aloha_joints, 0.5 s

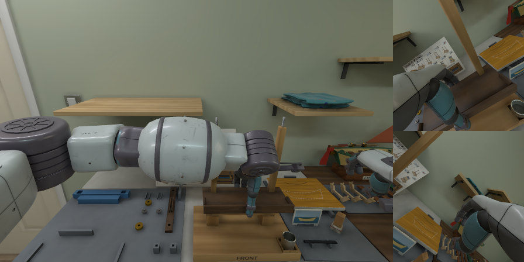R joints 86 90 -58 126 22 -51 61, 708 -501 1060, 51 -29 -81, 85 1 53, 43, tips 21 26 153, 34 90 155, 9 90 154. L joints 125 15 -95 102 56 -85 91, 726 -158 982, 1 0 -100, -100 -1 -1, 97, tips 21 -1 154, 34 -118 155, 9 -118 155. Torso joints 398. Base. Head 0 20. Camera 242 1 1390, 94 0 -34, 0 -100 0
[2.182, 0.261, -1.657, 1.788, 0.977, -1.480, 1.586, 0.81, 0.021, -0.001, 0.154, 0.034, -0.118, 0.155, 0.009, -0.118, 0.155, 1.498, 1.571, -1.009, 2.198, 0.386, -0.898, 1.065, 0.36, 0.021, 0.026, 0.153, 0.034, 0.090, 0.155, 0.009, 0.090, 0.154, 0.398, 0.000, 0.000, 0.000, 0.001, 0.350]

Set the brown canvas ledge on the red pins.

[2.163, 0.262, -1.664, 1.787, 0.961, -1.473, 1.588, 0.69, 0.022, -0.035, 0.153, 0.033, -0.098, 0.156, 0.009, -0.100, 0.154, 1.343, 1.436, -1.118, 1.961, -0.321, -0.607, 1.738, 0.37, 0.021, 0.025, 0.153, 0.034, 0.090, 0.155, 0.009, 0.090, 0.154, 0.398, 0.000, 0.000, 0.000, -0.002, 0.351]
